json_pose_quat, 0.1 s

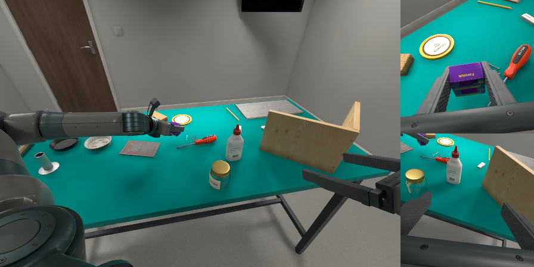R 544 -42 221, 49 71 -50, 83 -55 3, 128. L 614 517 88, 84 7 -54, 9 -100 0, 52. Camera 127 51 526, 67 46 -58, 56 -83 0
{"right": {"position": [0.544, -0.042, 0.221], "rotation": [0.225, -0.758, -0.417, -0.448], "gripper": 0.128}, "left": {"position": [0.614, 0.517, 0.088], "rotation": [0.022, -0.876, -0.038, -0.480], "gripper": 0.052}}

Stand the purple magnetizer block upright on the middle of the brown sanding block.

{"right": {"rotation": [0.225, -0.758, -0.417, -0.449]}, "left": {"position": [0.614, 0.529, 0.089], "rotation": [0.025, -0.876, -0.046, -0.479], "gripper": 0.042}}
